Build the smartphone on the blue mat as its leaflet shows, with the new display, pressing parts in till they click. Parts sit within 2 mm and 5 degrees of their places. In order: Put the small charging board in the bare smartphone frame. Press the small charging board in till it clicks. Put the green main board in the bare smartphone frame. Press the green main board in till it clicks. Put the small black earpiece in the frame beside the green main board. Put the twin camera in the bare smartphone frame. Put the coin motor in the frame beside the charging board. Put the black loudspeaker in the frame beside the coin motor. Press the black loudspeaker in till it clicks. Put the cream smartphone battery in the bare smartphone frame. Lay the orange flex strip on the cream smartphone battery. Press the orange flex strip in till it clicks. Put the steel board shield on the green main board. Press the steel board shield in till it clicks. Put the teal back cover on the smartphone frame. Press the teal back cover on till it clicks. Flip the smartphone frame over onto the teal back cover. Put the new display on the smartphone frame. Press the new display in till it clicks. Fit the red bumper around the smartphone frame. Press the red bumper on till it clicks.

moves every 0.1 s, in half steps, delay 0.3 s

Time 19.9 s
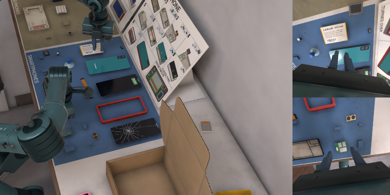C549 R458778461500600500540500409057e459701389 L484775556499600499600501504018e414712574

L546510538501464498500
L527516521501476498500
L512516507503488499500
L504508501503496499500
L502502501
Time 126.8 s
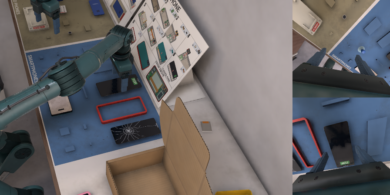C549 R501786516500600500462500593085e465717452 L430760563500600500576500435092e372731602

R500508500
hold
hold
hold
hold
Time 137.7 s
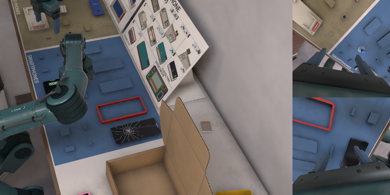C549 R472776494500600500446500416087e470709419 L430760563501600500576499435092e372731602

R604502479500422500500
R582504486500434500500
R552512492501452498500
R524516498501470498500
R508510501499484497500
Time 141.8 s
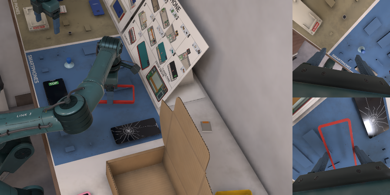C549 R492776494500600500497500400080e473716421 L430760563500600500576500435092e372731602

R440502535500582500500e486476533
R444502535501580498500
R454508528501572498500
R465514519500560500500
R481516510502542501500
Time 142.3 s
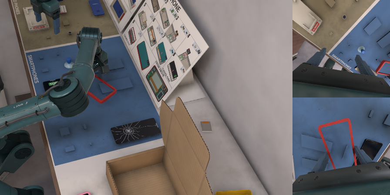C549 R476776504500600500429500430080e470709429 L430760563500600500576500435092e372731602

R493514506502526501500
R500508500500512500500
hold
hold
hold
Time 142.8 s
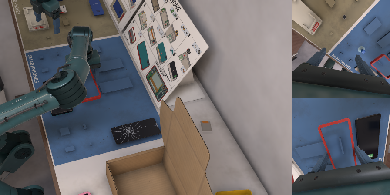C549 R469779508500600500406500466080e468707435 L430760563500600500576500435092e372731602

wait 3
R488500498
R475500493499500502500
R456500486497500503500
R441502480494500504500
R434508478494500504500e492484497
R434514478496500505500e494486500
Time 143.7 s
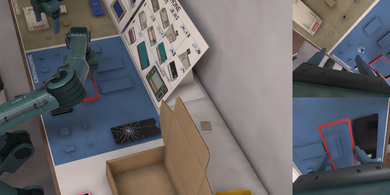C549 R467779507500600500406500465080e468707434 L430760563500600500576500435092e372731602

R446520480497500503500
R459522485497500503500
R473522492
R484518496
R494512498
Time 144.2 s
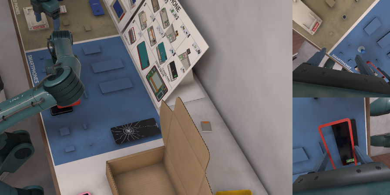C549 R449783501496600496406495465080e466704434 L430760563501600500576499435092e372731602

R498506499
hold
R499502497
R498502495
R496502492
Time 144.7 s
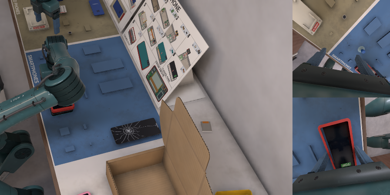C549 R446786500495600495406494466080e467705435 L430760563500600500576500435092e372731602

R498506493501500496500
R498508495505500493500
R500510496505500491500
R500514496503498492500
R501516496
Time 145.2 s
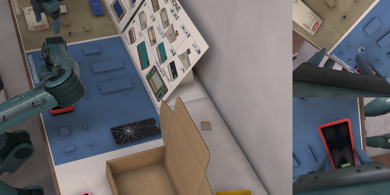C549 R446786499496600498406495466080e467704433 L430760563501600500576499435092e372731602

R501518496
hold
hold
hold
hold
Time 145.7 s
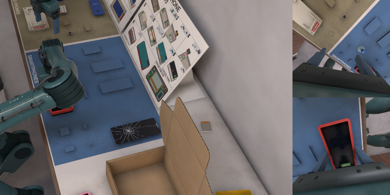C549 R446786499498600501406499466080e467704432 L430760563501600500576499435092e372731602

hold
R500508496
R500498496
R500490496
R501484498
R501486503500498500500
R502490505500496500500
R502494507500496500500
R500494506500496500500
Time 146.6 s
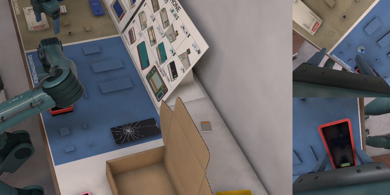C549 R445785499500600500406500465080e466702431 L430760563500600500576500435092e372731602

hold
hold
hold
hold
hold
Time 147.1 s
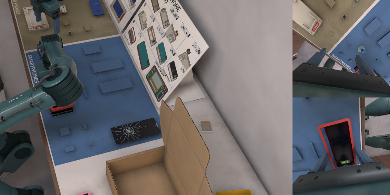C549 R446783500500600500407500462080e466702432 L430760563500600500576500435092e372731602

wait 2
R501502498497502503500
R499506497491504507500
R498510499488502510500
R499510502490500511500
R500510500493500508500
R501510498496500505500
R500508500497500501500
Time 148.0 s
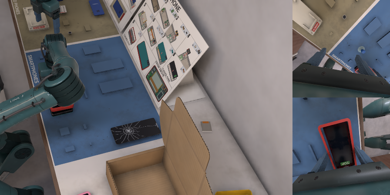C549 R445784500494600493407492464080e466704434 L430760563500600500576500435092e372731602

R500504500
R499502497
R498500495
R498500493
hold
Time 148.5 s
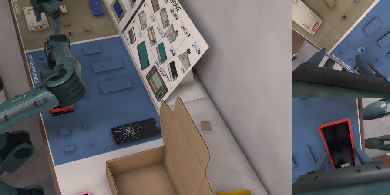C549 R445786499491599491407488464080e467707436 L430760563500600500576500435092e372731602

R500500496
R499502497501500498500
R499504497504500495500
R498508499510500491500
R500510500512500490500e493482489
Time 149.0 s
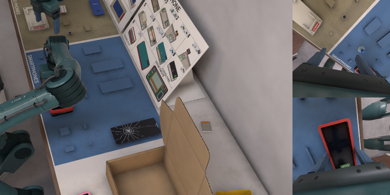C549 R445786498492599491407489464080e467706435 L430760563500600500576500435092e372731602

R500510500512500490500e493484491
R500508500
hold
R500502500
hold
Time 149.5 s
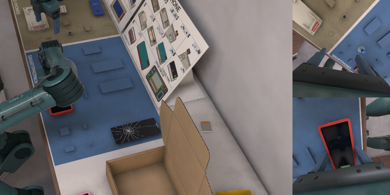C549 R445788498500600500407500464080e466703433 L430760563500600500576500435092e372731602

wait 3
R500502500501500498510
hold
hold
R500500500
R500494500
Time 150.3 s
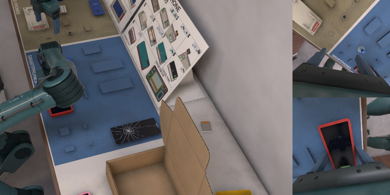C549 R445789498500600501407500464090e466703432 L430760563500600500576500435092e372731602

R500484500
R500482500
R500490500
hold
hold
R500500500500500500474
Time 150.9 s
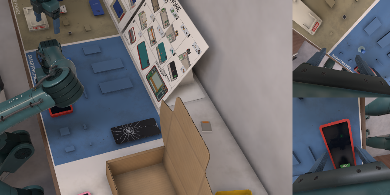C549 R445786498500600501407500464090e466702432 L430760563500600500576500435092e372731602

hold
hold
hold
hold
hold
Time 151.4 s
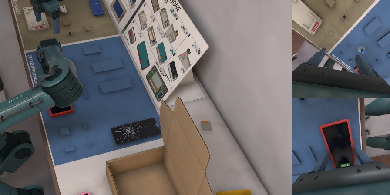C549 R445786498500600501407500464074e466702432 L430760563500600500576500435092e372731602

hold
R500504500
R500508500
R500512500
R500514500
R502518501
R502520501
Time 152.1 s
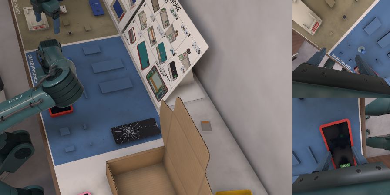C549 R445787498500600501407500464064e466703432 L430760563500600500576500435092e372731602

hold
R502518501498500499500
hold
hold
hold
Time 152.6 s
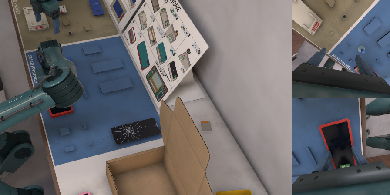C549 R445787498500600500407500464063e466703432 L430760563501600500576499435092e372731602

R501504498
R501490498
R500478500
R500464500500500500528
R500442500
R503420497
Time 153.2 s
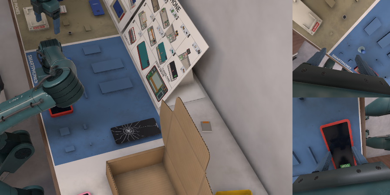C549 R445785498500600500407500464064e466702432 L430760563500600500576500435092e372731602

R511408481e484462456
R522412459e486468435
R537438435e495488417
R547470419e501506406
R546490421e500514413
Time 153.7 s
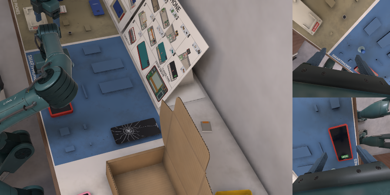C549 R447766495500600500407500464092e463696425 L430760563501600500576499435092e372731602

R537500435e499516429
R525502456
R516500474
R509500488500500500500
hold
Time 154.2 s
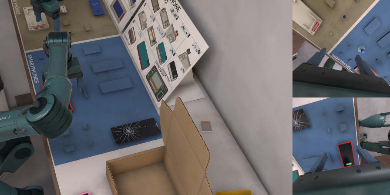C549 R458760476500600500407500464092e462697403 L430760563501600500576499435092e372731602

hold
hold
hold
hold
hold
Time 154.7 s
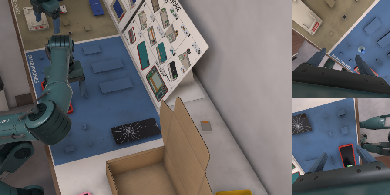C549 R459760474500600500407500464092e462698399 L430760563500600500576500435092e372731602

hold
hold
hold
hold
hold
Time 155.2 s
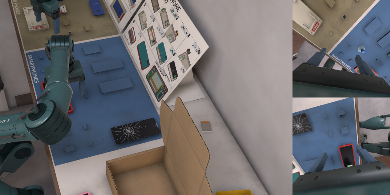C549 R459760474500600500407500464092e462698399 L430760563500600500576500435092e372731602

done
